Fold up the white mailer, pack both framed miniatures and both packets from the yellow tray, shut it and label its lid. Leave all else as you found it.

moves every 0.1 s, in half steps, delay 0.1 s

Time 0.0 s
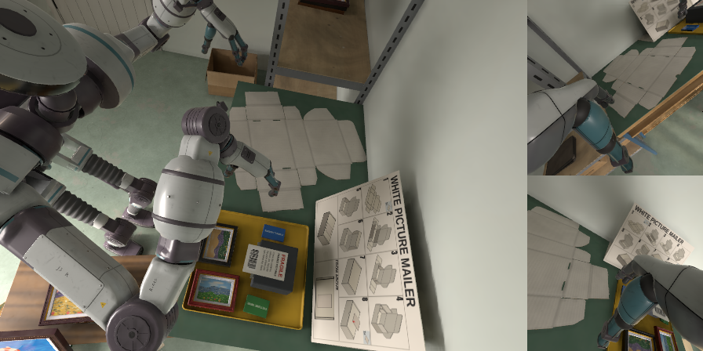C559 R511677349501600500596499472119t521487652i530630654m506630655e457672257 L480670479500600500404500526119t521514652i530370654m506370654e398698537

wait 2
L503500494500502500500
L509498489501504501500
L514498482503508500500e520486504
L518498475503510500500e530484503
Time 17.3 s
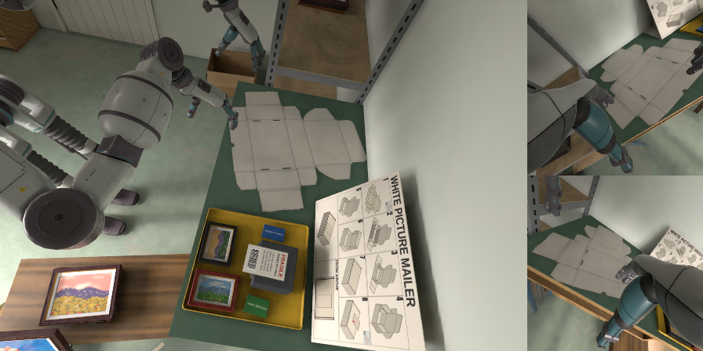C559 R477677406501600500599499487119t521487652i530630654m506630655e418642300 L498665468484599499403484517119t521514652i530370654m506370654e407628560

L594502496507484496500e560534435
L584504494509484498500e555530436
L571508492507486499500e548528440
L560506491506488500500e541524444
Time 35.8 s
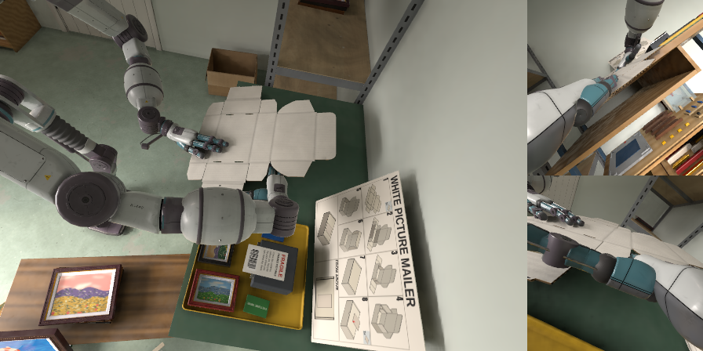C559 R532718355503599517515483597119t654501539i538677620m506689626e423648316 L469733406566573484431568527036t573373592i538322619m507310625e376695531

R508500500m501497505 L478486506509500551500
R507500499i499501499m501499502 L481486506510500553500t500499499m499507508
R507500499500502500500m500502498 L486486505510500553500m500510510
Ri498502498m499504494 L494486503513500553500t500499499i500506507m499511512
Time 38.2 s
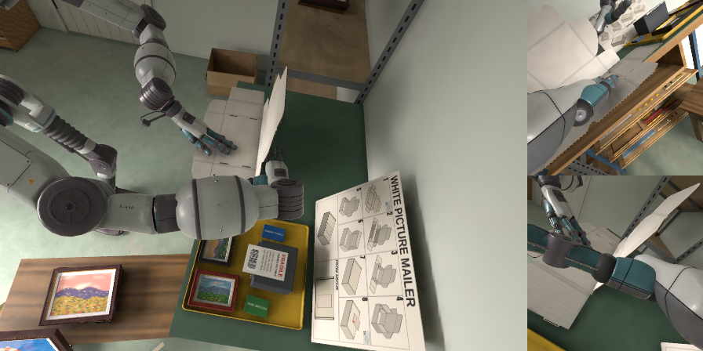C559 R528700356501599510506490599119t654501539i543680616m506690626e422641307 L466722407522598495407522531036t572372592i538323619m506308623e398683529

R489496502499494501500i494499501 Li500508509m502519519
Ri485494508 Lm502520519
Ri484488514 L498534504m502520519
Ri485490511
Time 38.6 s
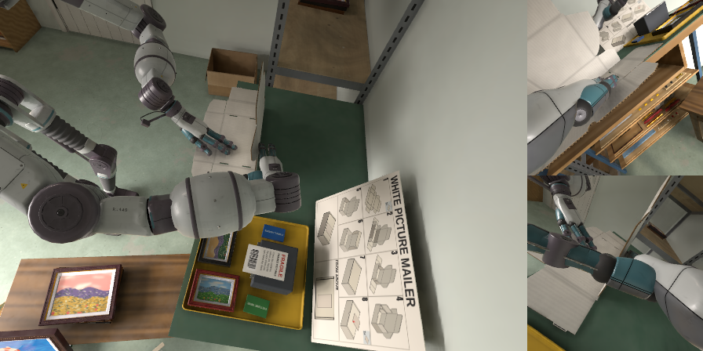C559 R524697357500600508502492600119t654501539i539681614m506690626e421640304 L466722407522597495407522531035t572372592i538323620m506309624e399683529

Ri494492509 Lm502520519
Ri505498504 Lm502521520
R496502501i515503498
R477502505497498500500i515510489 L494536505i499507508
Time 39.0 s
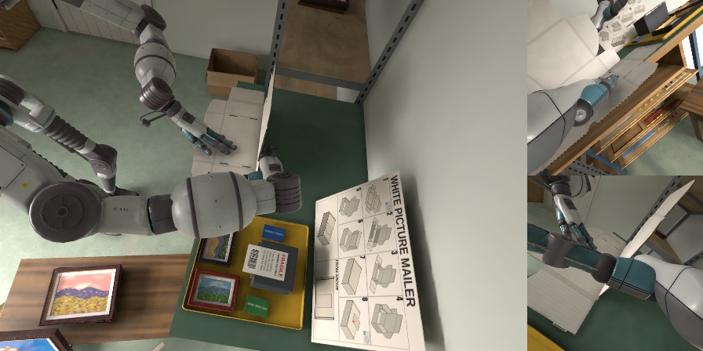C559 R524698357500600508502492600119t654501539i528671626m506690626e420640304 L466721407522598495407522531035t572372592i538323620m506309624e399682529

R459504505494500500500i515506492 L490536507510502526500m502522520
R449508503494500500500i515504492 L488534508
R446514503494502500500i513503493 L485534508509504524500
R449518503494502500500i506503494 L484534509i499508509m502524522
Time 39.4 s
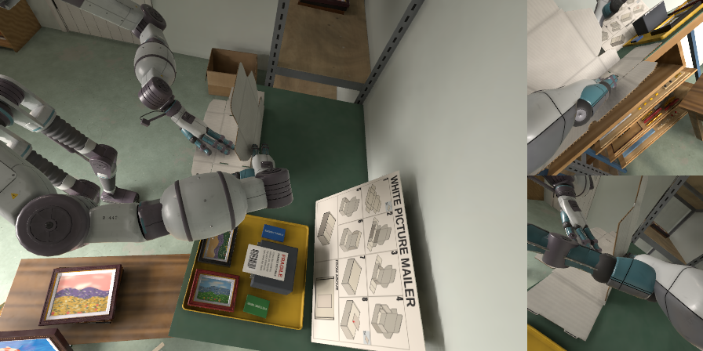C559 R515699358500600505503495600119t654501539i545678618m506690626e413643295 L465722407521598496408521532037t572372592i538322619m506308623e398682530

R452522504493504501500i495502498 L484534509m502525522
R456526502496506501500i485498505e465506462 L484534509509502524500m502525523
R457532501496508501500i485496507 L484534509i500507508m502526523
R460538501499510501500i485495506 L483534508507502523500m503527524
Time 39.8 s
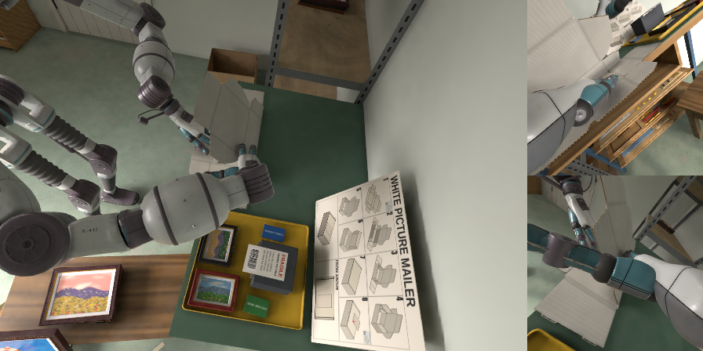C559 R507702359501600501507499600119t654501539i541681613m506690626e408645289 L464722408521598496408521534037t572372592i537321618m506308622e398682532

R466544501499508501500i491492510 L483534508507502523500m503527525
R472550502499506501500i503490512 Li500507508m503528525
R479548500i513488515 Lm503529526
R487542501i513486517m502499501 Li500508508m503530526
